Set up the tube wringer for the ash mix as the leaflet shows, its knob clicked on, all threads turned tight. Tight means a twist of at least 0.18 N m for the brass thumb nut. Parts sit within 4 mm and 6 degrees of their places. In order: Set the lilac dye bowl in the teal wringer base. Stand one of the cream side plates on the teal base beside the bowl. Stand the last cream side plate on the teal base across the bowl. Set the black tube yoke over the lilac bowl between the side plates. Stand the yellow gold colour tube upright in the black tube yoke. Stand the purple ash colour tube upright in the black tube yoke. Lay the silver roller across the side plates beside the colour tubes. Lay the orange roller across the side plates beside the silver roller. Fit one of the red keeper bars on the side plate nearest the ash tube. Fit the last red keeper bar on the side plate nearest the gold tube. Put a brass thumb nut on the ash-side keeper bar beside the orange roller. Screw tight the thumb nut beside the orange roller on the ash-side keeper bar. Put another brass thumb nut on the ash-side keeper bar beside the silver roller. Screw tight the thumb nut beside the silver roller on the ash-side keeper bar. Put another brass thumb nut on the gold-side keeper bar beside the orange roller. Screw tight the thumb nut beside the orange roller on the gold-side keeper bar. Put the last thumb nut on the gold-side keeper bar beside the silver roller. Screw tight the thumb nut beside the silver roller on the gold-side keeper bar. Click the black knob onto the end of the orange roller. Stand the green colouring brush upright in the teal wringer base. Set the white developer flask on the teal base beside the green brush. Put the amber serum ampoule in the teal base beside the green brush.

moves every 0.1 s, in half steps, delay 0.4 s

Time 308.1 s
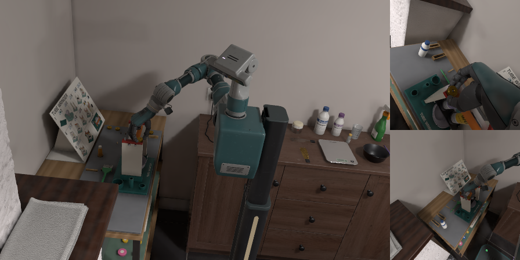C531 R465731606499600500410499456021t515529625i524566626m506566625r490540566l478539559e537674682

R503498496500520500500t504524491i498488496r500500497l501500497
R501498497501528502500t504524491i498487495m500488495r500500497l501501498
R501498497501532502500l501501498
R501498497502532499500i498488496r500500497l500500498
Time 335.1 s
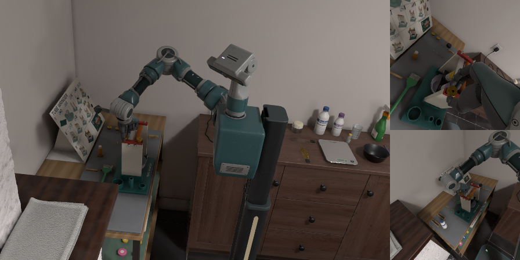C531 R449731605501600500506500600022t516528624i524566625m506565625r489543555l478542551e487656644

R504498498500390500500m500501500
R504500498500388500500t500499500i500501500r500499502l500499501e588550590
R502498499497390499500l500500503
R503500501497396499500r501497503l501498505
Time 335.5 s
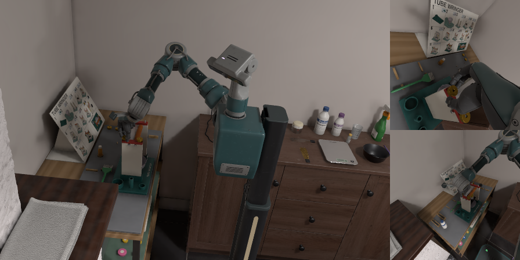C531 R449731605501600499439501580027t515526624i524568625m506568625r489543555l478542551e496654653

R502498499498406501500t500499500r500499505l500499503
R500498500498412501500r500499504l501498503
R500498500497418499500l501499503e535514516
R498500501497422499500r500500502l501499503
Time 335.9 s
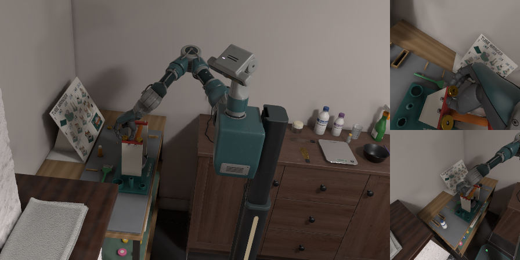C531 R449731605501600500401501512028t515525624i524569625m506569626r490542557l478542553e513661670

R497498499497426499500r500500502e507532510
R499498498498424501500r500500502l500500502e495552507
R502500499500418500500r500500502e483554502
R502500499500414500500r500500502e463550489
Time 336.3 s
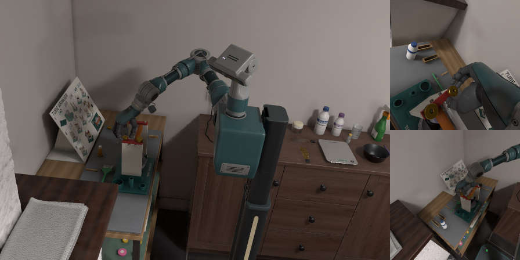C531 R449731606501600500412501452029t515525624i524569625m506569626r490541562l478539557e524666677

R501500497497404499500
R501500497497396499500
R500498496497390499500
R500498496498388501500
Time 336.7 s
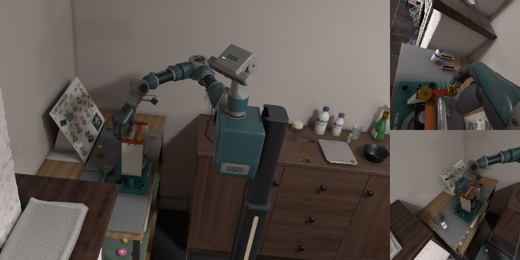C531 R448730606501600500451501413029t515525624i524569625m506569626r490541565l478539559e523674677

R500500496500386500500e417502439
R503500496500386500500e422490434
R501498497500388500500
R501498497500388500500e437488433
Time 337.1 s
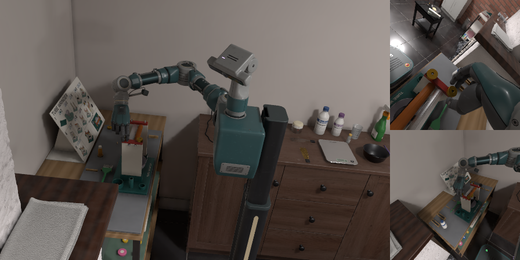C531 R448730606501600499524499403029t515525624i524569625m506569626r490540566l478539560e510680671

R503502496503388501500e446462433
R503500496503388501500e458430434
R502498499503388501500e468432440
R502496499500392500500e481442454
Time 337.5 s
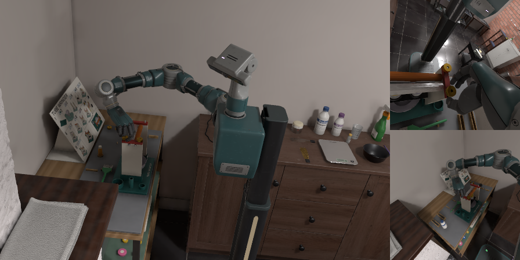C531 R448731606500600498587499450029t515525624i524569625m506569626r490540566l478539560e494680658

R502498499500424500500
hold
hold
R502500499
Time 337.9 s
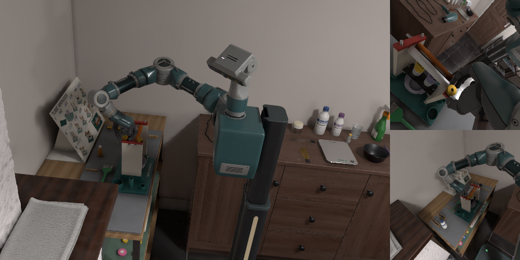C531 R448731605500600499596500528029t515525624i524569625m506569626r490540566l478539560e485669646

hold
hold
Rt500503500i500496500m500495499
R504500498t500504500
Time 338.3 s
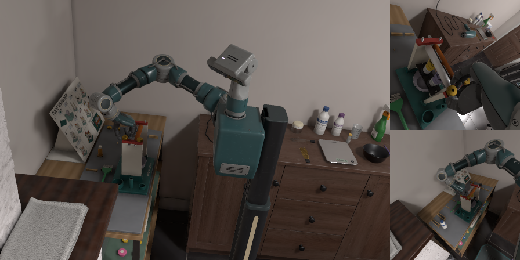C531 R448731605500600499587500550029t515525624i524569625m506569626r490540566l478539560e484665643

R504500500500504500500i500496500m500495500
R502498499500508500500t500503500i500501500m500501500
R501498497500512500500t500500501
R501500497502518499500t500503499i499498499m500498499
R502500499502532499500t500505498i499495499m500495499r500500497l501500497
